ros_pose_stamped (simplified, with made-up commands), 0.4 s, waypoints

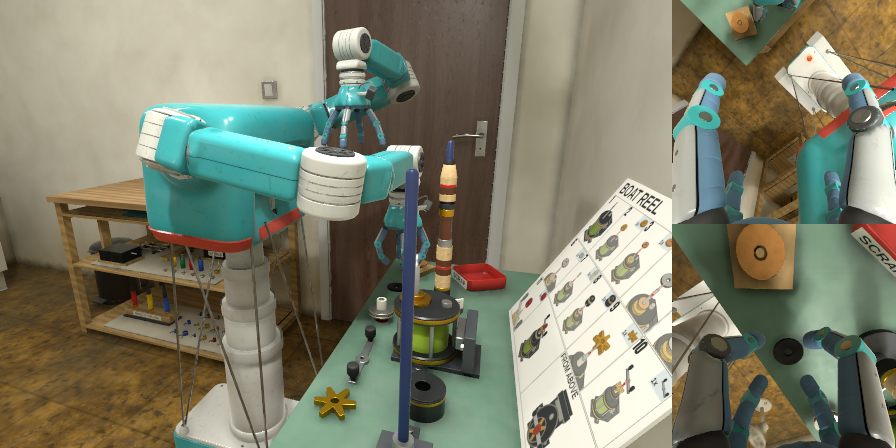R 420 -26 60, 0 0 -100, 29 -96 0, 52, tips 0 -33 123, 33 0 123, 0 32 123, -32 0 123. L 275 84 307, 0 0 -100, 0 -100 0, 126, tips 0 73 123, 73 0 123, 0 -73 123, -73 0 123. Base. Camera 560 -841 372, -33 91 -27, 94 33 -2
right_pose: {position: {x: 0.4195, y: -0.0257, z: 0.0599}, orientation: {x: 0.989, y: 0.146, z: 0.000, w: 0.001}}
right_gripper: {position: 0.0517}
right_thumb: {thumb_x: 0.0000, thumb_y: -0.0326, thumb_z: 0.1232}
right_index: {index_x: 0.0326, index_y: 0.0000, index_z: 0.1233}
right_middle: {middle_x: 0.0000, middle_y: 0.0324, middle_z: 0.1229}
right_ring: {ring_x: -0.0323, ring_y: 0.0000, ring_z: 0.1229}
left_pose: {position: {x: 0.2748, y: 0.0838, z: 0.3070}, orientation: {x: -1.000, y: 0.000, z: 0.001, w: 0.000}}
left_gripper: {position: 0.1261}
left_thumb: {thumb_x: 0.0000, thumb_y: 0.0727, thumb_z: 0.1231}
left_index: {index_x: 0.0728, index_y: 0.0000, index_z: 0.1231}
left_middle: {middle_x: 0.0000, middle_y: -0.0728, middle_z: 0.1231}
left_ring: {ring_x: -0.0728, ring_y: 0.0000, ring_z: 0.1231}
base: {forward: 0.0000, left: 0.0000, turn_left: 0.000}

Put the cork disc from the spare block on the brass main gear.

right_pose: {position: {x: 0.4332, y: 0.0508, z: 0.0631}, orientation: {x: 0.989, y: 0.145, z: 0.001, w: 0.005}}
right_gripper: {position: 0.0515}
right_thumb: {thumb_x: 0.0000, thumb_y: -0.0319, thumb_z: 0.1232}
right_index: {index_x: 0.0327, index_y: 0.0000, index_z: 0.1232}
right_middle: {middle_x: 0.0000, middle_y: 0.0326, middle_z: 0.1228}
right_ring: {ring_x: -0.0333, ring_y: 0.0000, ring_z: 0.1228}
left_pose: {position: {x: 0.2748, y: 0.0839, z: 0.3070}, orientation: {x: -1.000, y: 0.000, z: 0.000, w: 0.000}}
